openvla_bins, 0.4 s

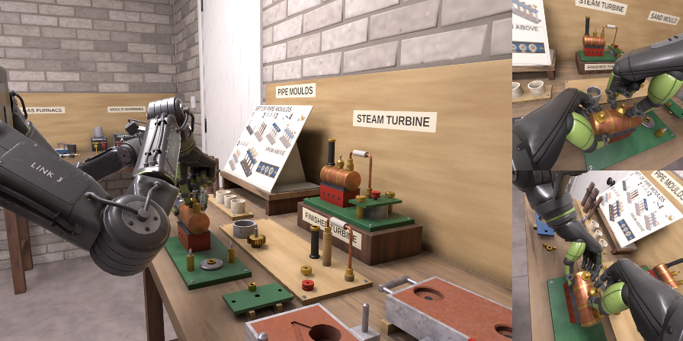R -150 64 870, 1 98 19, 34 -18 92, 8, tips 16 31 125, 15 64 126, 7 45 70, -9 41 62, -22 40 56. L -166 95 916, 29 82 -49, -91 8 -41, 44, tips 15 -16 124, 21 -74 125, 4 -75 125, -13 -69 122, -27 -71 109. Camera 1196, -1 -98 -18

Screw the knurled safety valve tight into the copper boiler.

128 128 128 128 128 128 15 116 132 128 139 124 128 128 128 128 128 128 128 128 128 128 128 128 128 128 128 128 76 128 128 128 128 128 128 128 128 128 128 128 128 128 128 128
